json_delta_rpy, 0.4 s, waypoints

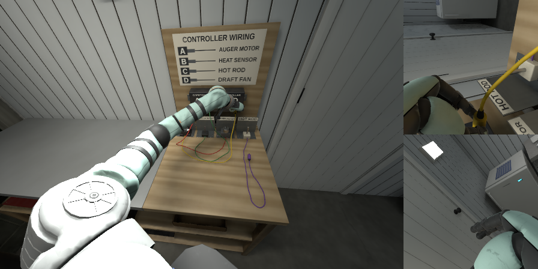R 423 -336 465, 82 56 -12, 52 -82 -25, 81, tips 13 -10 103, 18 89 104, 3 90 105. L 708 281 176, 61 35 -71, -49 87 0, 4, tips 12 -27 104, 14 -50 105, 6 -38 53. Base. Head 36 37. Camera 109 50 558, 60 47 -65, 58 -81 -5

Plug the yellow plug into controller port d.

{"right": {"position": {"x": 0.0, "y": 0.6, "z": -0.1}, "rotation": {"roll": -0.1, "pitch": 0.1, "yaw": -0.1}}, "left": {"position": {"x": -0.2, "y": -1.0, "z": -0.7}, "rotation": {"roll": 0.1, "pitch": -0.2, "yaw": -0.1}, "grip": 0.00, "thumb": {"thumb_x": 2.2, "thumb_y": -5.4, "thumb_z": -1.0}, "index": {"index_x": 0.0, "index_y": 5.5, "index_z": -1.0}, "middle": {"middle_x": 0.0, "middle_y": 0.5, "middle_z": 0.6}}, "head": {"pan": -0.1, "tilt": 0.0}}
